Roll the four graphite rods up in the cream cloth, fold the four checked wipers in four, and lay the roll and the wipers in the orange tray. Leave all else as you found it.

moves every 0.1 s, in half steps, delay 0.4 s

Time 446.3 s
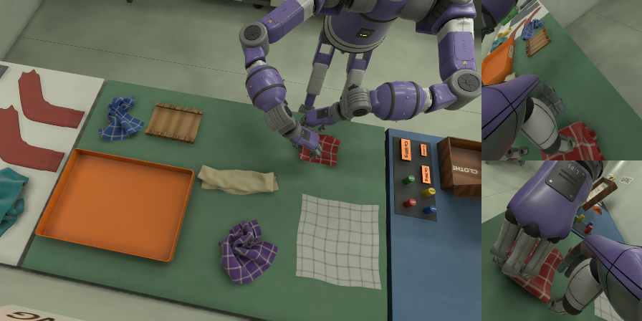C568 R557718350506600498595493470044t515517624i521576625m504576625r488576622e509668426 L570718371506600499600493493044t515482624i521424625m504424625r487423621e666658369

R502478501502534501500 L554478486502468501500
R503482502501532498500 L548482487501470498500
R506482502500530500500 L546484486500470500500
R508484503500530500500 L546484483500468500500
R511484505500530500500 L545484480500468500500e536486511
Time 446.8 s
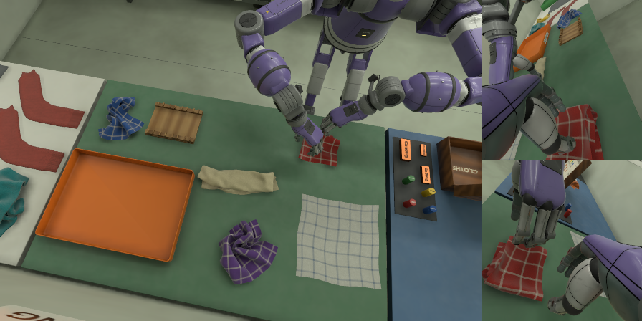C568 R557710350500600499580500441044t515517624i521576625m504576625r488576622e505662430 L586710367499600499597501525044t515482624i521424625m504424625r487423621e686654371

R514486508500530500500 L545486480501470498500
R514486508500530500500 L544488482501470498500
R516488509500532500500e499490502 L544488479500468500500
R516490509500532500500e500486497 L542490478498468499500
R517492507500532500500 L541492480500470500500
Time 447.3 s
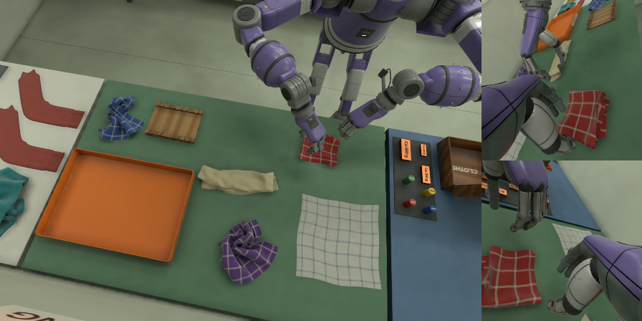C568 R559705351500600499559500419044t515517624i521576625m504576625r488576622e504660433 L599705362500600500585500553044t515482624i521424625m504424625r487423621e696651373

R519496508501532498500 L540494481500470500500
R519494508500530500500 L538494480500470500500
R519498508500530500500 L538498480500468497500
R519500508500532500500 L538500480501468498500
R519500508500532500500 L535500481500470500500e514494508
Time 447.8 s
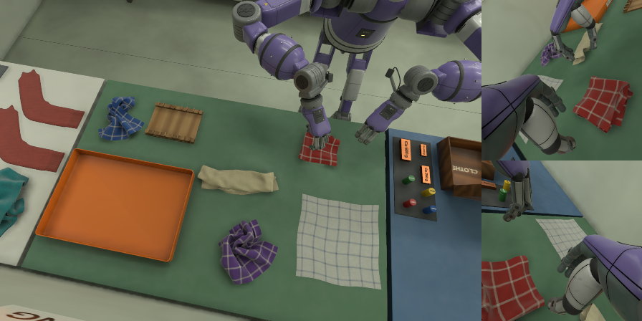C568 R563703353500600499536500407044t515517624i521576625m504576625r488576622e504658432 L609703357499600500568501573044t515482624i521424625m504424625r487423621e703651376

R519500508500532500500 L535502481500470500500
R521500508500530500500 L534500482498468499500
R521502508500530500500 L533500481500468500500
R520500509500530500500 L531500480500470500500
R519500508500524500500 L526500484500476500500
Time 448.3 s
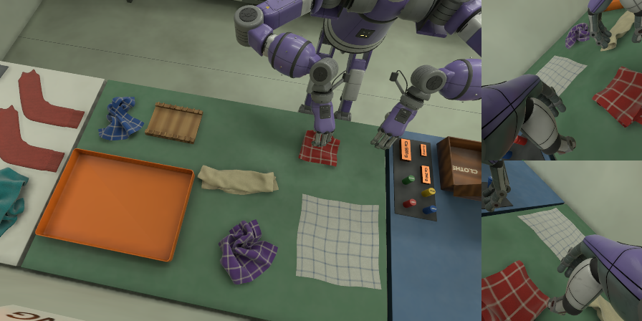C568 R568702355500600499509499400044t515517624i521576625m504576625r488576622e507658427 L619702352500600500546500589044t515482624i521424625m504424625r487423621e707650378

R515500506500518500500 L518500488500482500500
L509500494
hold
hold
hold
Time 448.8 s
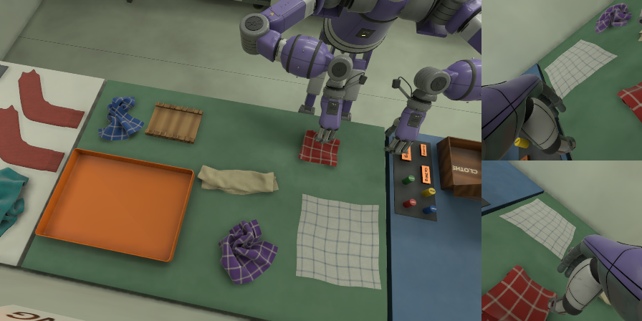C568 R573702357500600499484499401044t515517624i521576625m504576625r488576622e511660420 L627702348499600500522500598044t515482624i521424625m504424625r487423621e708651379

B504499500
B516499500
B532498500
L499504492501500498500 B546497499
B553496499
B551496499
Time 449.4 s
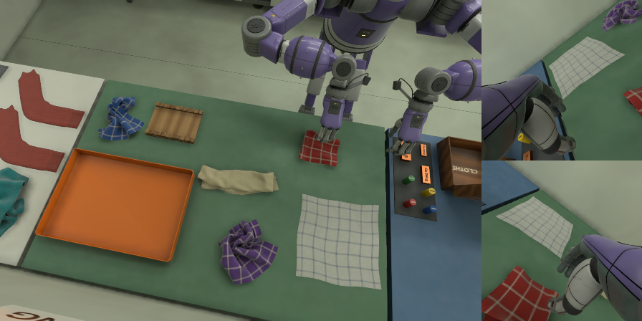C568 R573702356500600499482499402044t515517624i521576625m504576625r488576622e511660418 L627702346499600499520501598044t515482624i521424625m504424625r487423621e708651377

B540497500
B525498500
hold
hold
hold
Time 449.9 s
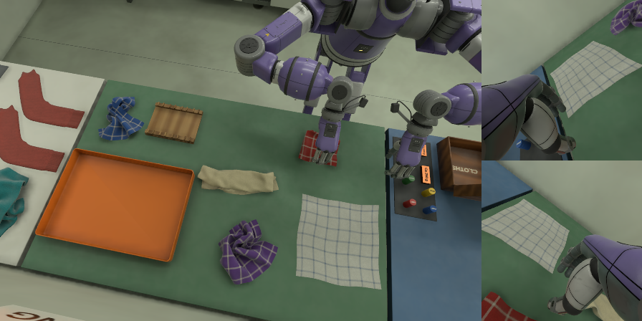C568 R566703331500600499481499402044t515517624i521576625m504576625r488576622e504660395 L620703321500600500520500598044t515482624i521424625m504424625r487423621e701651353

hold
hold
hold
hold
R498502479t500503500i500498500m500498500r500498500 L500502478t500497500i500501500m500502500r500501500
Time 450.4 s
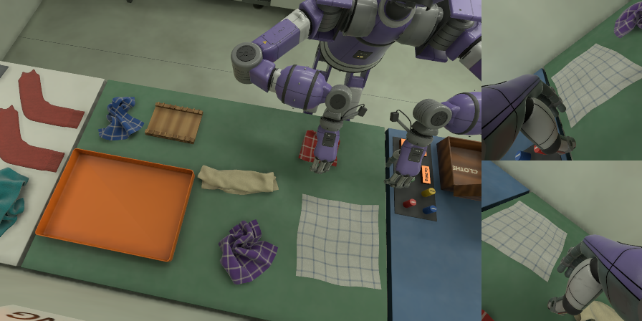C568 R565702331500600499482499402044t515517624i521576625m504576625r488576622e504660393 L619702320500600500520500598044t515482624i521424625m504424625r487423621e700651352

R494506452t500506500i500495500m500495500r500495500 L500506451t500494500i500505500m500505500r500505500
R491512425i500495500m500495500r500494500 L498512423m500505500
R490516410t500501500i500498500m500498500 L496518407t500496500i500505500m500505500r500505500
R487520403500500500500t501505499i500497499m500499499e534504462 L497522403499498502500i500501500m500501500r500503500e473506486
R486522408t500501500i500498500m500498500e535502464 L496524407t501493499i500503500m500502500
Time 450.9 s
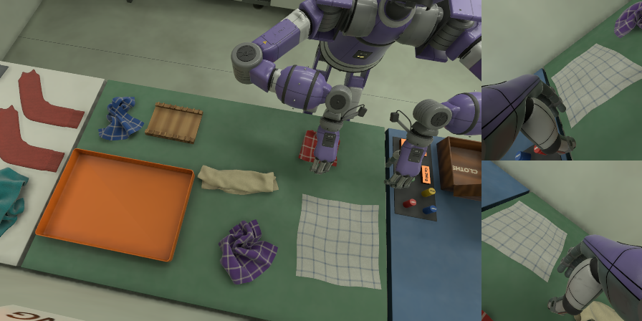C568 R565703327500600499481499402041t515519624i521575625m504575625r488575622e505661391 L619702317500600500520500598042t515481624i521424625m504425625r487424621e700651351

R486524415t500502500m500499500e536506466 L494524415t500499500i500501500m500501500
R485528424t500505499i499497500m500498500e533508470 L492528424t500501500i500501500
R484532428t500501500i500499500m500499500 L492532428
R486534432t500499500 L491534433497500500500
R487538435i500501500 L490538437
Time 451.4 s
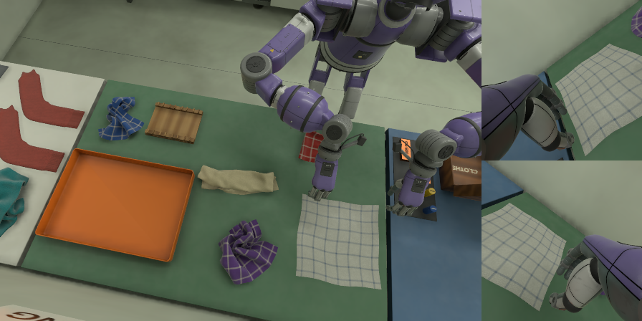C568 R562708303500600500481500402030t515524624i521570625m504570625r488570622e513662382 L618708292500600500519500598027t516473624i521431625m504430625r487430621e692653347

R487540442 L490540444
R488534458 L491536457
R492526470 L493526471
R496512485 L496514488
R499506494
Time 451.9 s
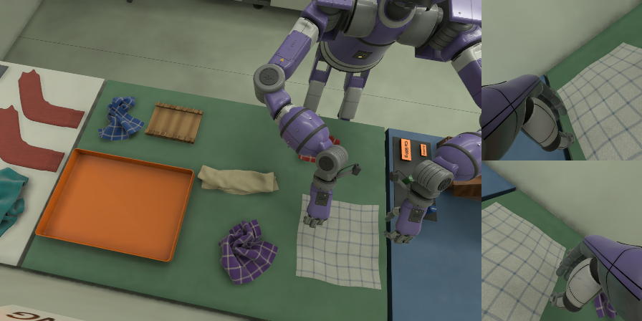C568 R558717285500600500482500402029t515525624i521569625m504569625r488570622e523666375 L616717275500600500519500598030t515476624i521431625m504431625r487430621e681659344

hold
L500500500
L500502497
R496508495500502500500 L497508493
R495516489 L495516489500498500500
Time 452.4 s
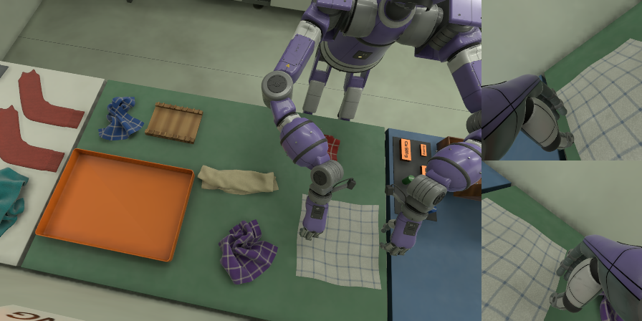C568 R557721281500600500482500402029t515525624i521569625m504569625r488570622e527667373 L615721271499600499519501598030t515476624i521431625m504431625r487430621e678661343

R495528482 L494528484498496499500
R493534478 L495534479498494499500
R495534482 L494534484
R496530488 L498530489500498500500
R499528494 L499528494e486508500
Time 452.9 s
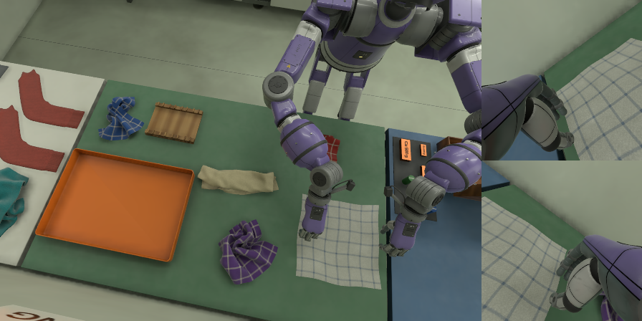C568 R556723280500600500481500402029t515525624i521569625m504569625r488570622e529669372 L614723269500600499518501598030t515476624i521431625m504431625r487430621e675663343

R498526496 L500526497
R500522497 L500522497
R501522498 L500522497
R498518499 L500516497
R500512500 L499512502
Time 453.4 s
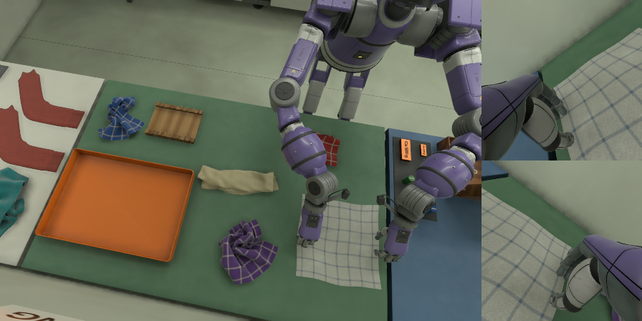C568 R555732276500600500481500402029t515525624i521569625m504569625r488570622e533672371 L614732266500600499516501599030t515476624i521431625m504431625r487430621e670666343

hold
L500502500
hold
R498500499
hold
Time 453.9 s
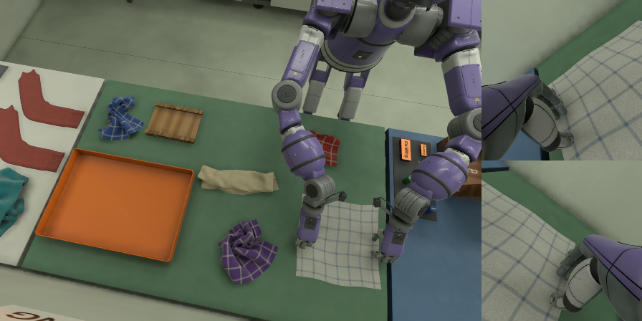C568 R555736276500600499481500402029t515525624i521569625m504569625r488570622e535674370 L613736266500600499516501599030t515476624i521431625m504431625r487430621e668668343

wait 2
R500502500 L500502500
R500506500 L500506500
R500508500 L500508500
R502508501 L500508500
R502508501 L500508500
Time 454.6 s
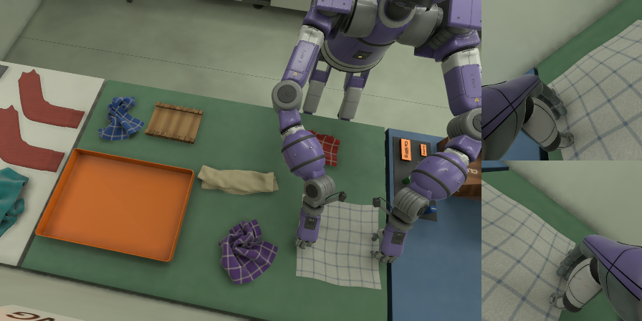C568 R555736276500600499481499402029t515525624i521569625m504569625r488570622e535674370 L614736266500600499516501599030t515476624i521431625m504431625r487430621e668669343

R500510500 L500510500
R500510500502500501500
hold
Rt501499501
hold
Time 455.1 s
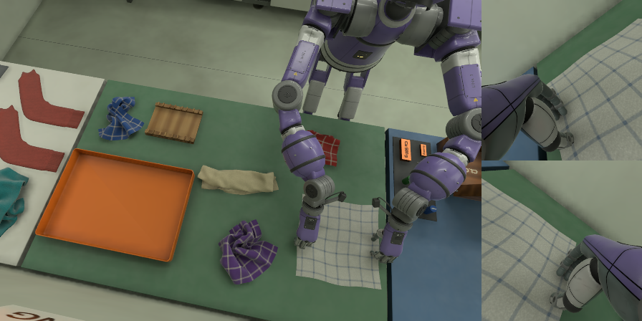C568 R555737276500600499481499402029t515525624i521569625m504569625r488570622e535675370 L613737266500600499516501599030t515476624i521431625m504431625r487430621e668669343

hold
hold
hold
Rt501498501
R500510500503500500500m499501501 L500510500503500500500
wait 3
Rt501506500i500496500m501495500r500494500 Lt500496500i500504500m500505500r500505500
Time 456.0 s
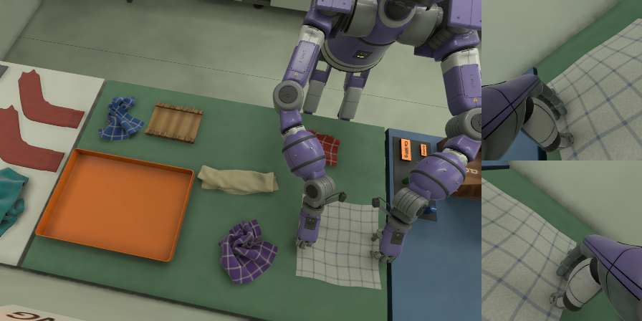C568 R555737276500600500481500402029t515525625i521569625m504569625r488570622e536674370 L613737266500600499516501599030t515476624i521431625m504431625r487430621e667669343

hold
Rt501507499i500496500m500495500r500494500 Lt500495500i500504500m500505500r500505500
R498508499t501507499i500495500m500495500r500494500 Lt501496500i500504500m500505500r500505500
Rt500506499m500495500r500494500 L503510500t501496500i500504500m500505500r500505500
R498508499i500495500m500495500r500494500 Lt501496500i500504500m500505500r500505500
R499510502t500504500i500495500m500495500r500494500 Lt500496500i500504500m500505500r500505500
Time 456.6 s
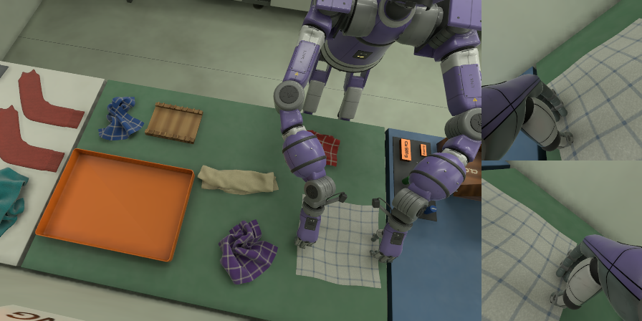C568 R555736276500600501481501402022t514528625i521566625m504565625r488565622e536674370 L613737266500600500516500599024t514473624i521434625m504435625r487434621e667669343

Ri500496500m500495500r500494500 Lt500496500i500504500m500505500r500505500
Rt500503500i500496500m500495500r500494499 Lt500495500i500504500m500505500r500505500
R497510500t500504500i500496500m500495500r500494499 Lt500495500i500504500m500505500r500505500
Rt500504500i500496500m500495500r500495500 Lt500495500i500504500m500505500r500505500
Rt500505500i500495500m500495500r500496500 Lt500495500i500504500m500505500r500505500
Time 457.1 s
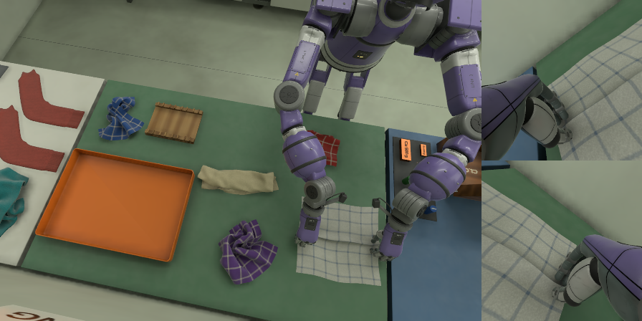C568 R555737276500600500481500402006t515536624i521558625m504556625r488555622e536674370 L613737266500600500516500599011t515468624i521441625m504443625r487443622e667669343

Rt500501500i500495500m500494500 Lt501495500i500504500m500505500r500505500
Ri500494499m500500499 Lt501498500i500505500m500505500r500504500
R497510500t501506499i500497499m500498499 Li500506499m500501499
Rt501511497i500495498m500497498 Li500507498
Rt501514496i499494497m501495498 L502510501t501490498i500504499m500503499
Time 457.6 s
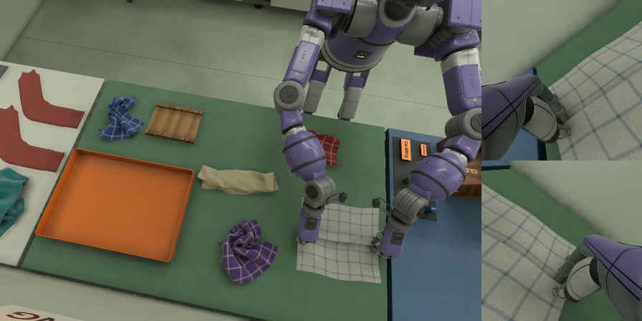C568 R555736276500600500481500402001t515537625i521553626m504552626r488548622e536674370 L613737266500600500516500599002t514464625i521446626m504449626r487450622e667669343

Rm501495498 Lt501486496i499505498m500505499
R497510500 Li499506498
Lt501486496i499507497m501505498
hold
hold
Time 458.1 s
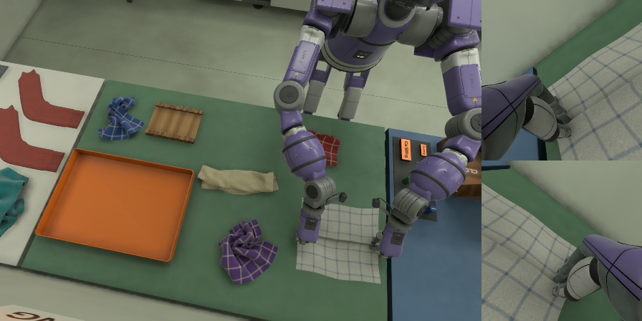C568 R555736276500600501481501402000t515538625i521553626m504552626r488547621e536674370 L613737266500600500516500599000t514464625i521448626m503451626r487453622e667669343

hold
hold
L502512501
hold
L502510501
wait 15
R497506500 L503508500
R497504500 L503506500
R497496500i500493498 L502498501
R498490499 L502490501
R498482499 L501482498
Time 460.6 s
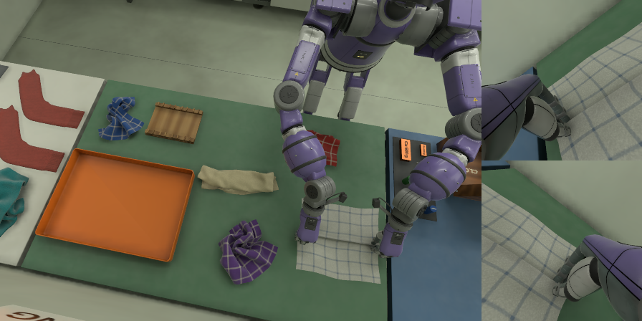C568 R555736276500600501481501402000t515538625i521553626m504552626r488547621e536674370 L613737266500600500516500599000t514463625i521447626m504451626r487453622e667669343

R500476500 L501478498
R499474502 L500474500
R500474500 L500472500
R498470499 L500470500
R498466499 L503468500
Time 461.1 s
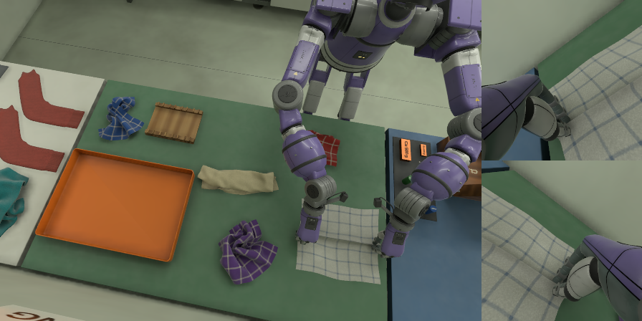C568 R555733276500600501481501402000t515538625i521552626m504552626r488547621e535673370 L614733266500600500516500599000t514463625i521448626m504450627r487453622e669668343

R499464502 L501464498
R500462503 L500460500
R499458502 L500458500502502501500
R500452500 L500454500e507472497
R502448501 L501448498
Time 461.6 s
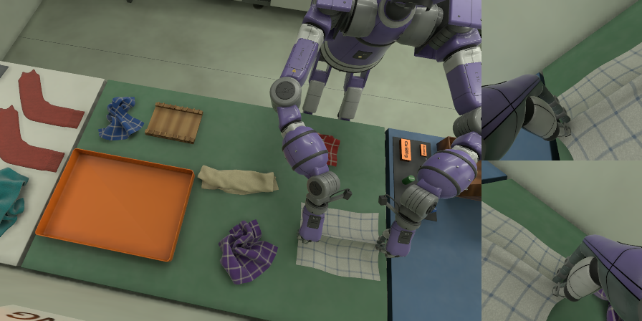C568 R555724276500600501481501402000t515538625i521552626m504552626r488547621e533670370 L614724266500600500516500599000t515463625i521448626m504450627r487453622e670664343

R500446503 L500446500501502498500
R500444503e490468500 L502444501
R499444502 L500442500500504500500
R500450503500500500500 L501450498
R500464503 L500466500
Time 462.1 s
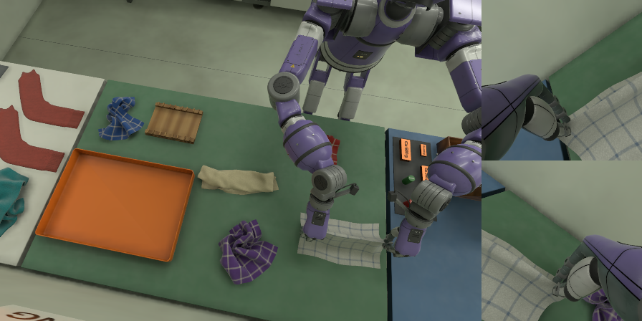C568 R555712276500600501481501402000t515538625i521552626m504552626r488547621e531664370 L614713266500600501517499599000t515463625i521448626m504450627r487453622e672657342

R500482500 L500482500
R498494499
hold
hold
hold
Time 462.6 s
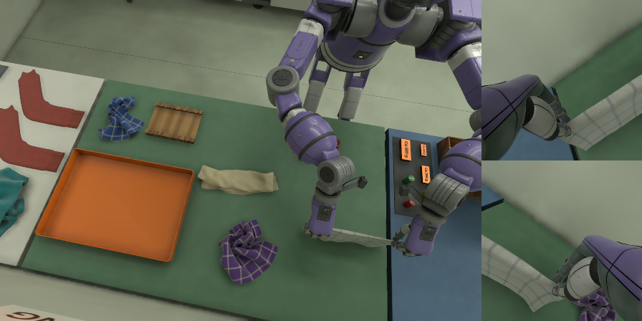C568 R555701277500600501481501402000t515538625i521552626m504552626r488547621e529658370 L614702266500600500519500598000t515463625i521448626m504450627r487453622e673653342

hold
hold
hold
hold
hold
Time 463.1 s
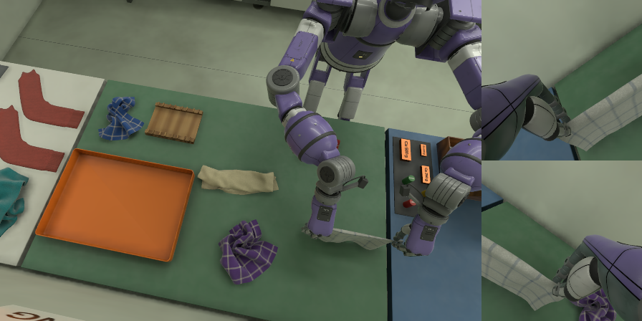C568 R555701277500600501481501402000t515538625i521552626m504552626r488547621e529658370 L614702266500600501519499598000t515463625i521448626m504450627r487453622e673653342

R501504506 L501504506
R502510514 L502508514
R506516523498500499500 L506514523
R507518529 L507516529
R507518532 L506516533e530498506
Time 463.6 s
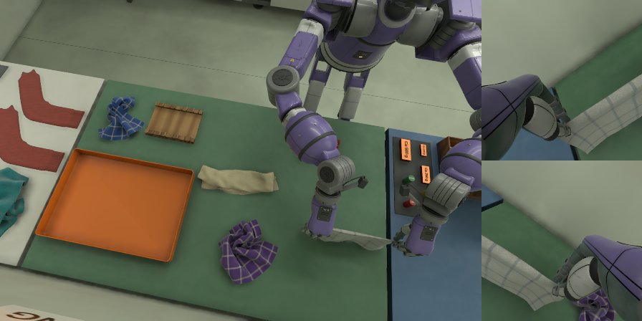C568 R555702277500600501481501402000t515538625i521552626m504552626r488547621e529659370 L614702266500600501519499598000t515463625i521448626m504450627r487453622e673653342

R507514532499500502500 L506512533
R508512535 L508510535498502499500
R508510537497500500500 L506510536497502500500
R507510539e472502522 L508510537497500500500
R505508538497500500500 L508508537497500500500
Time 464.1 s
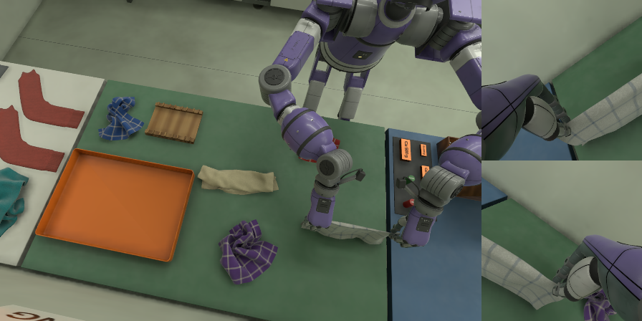C568 R557706284500600499481499402000t515538625i521552626m504552626r488547621e523662374 L615706273500600500519500598000t515463625i521448626m504450627r487453622e680653343

R506506536497500500500 L506506536497500500500
R508510537497500500500 L506508536497500500500
R508510535497500500500 L506510536497500500500
R508512535497500500500 L508512535497500500500
R506514533497500500500 L507514532496500502500
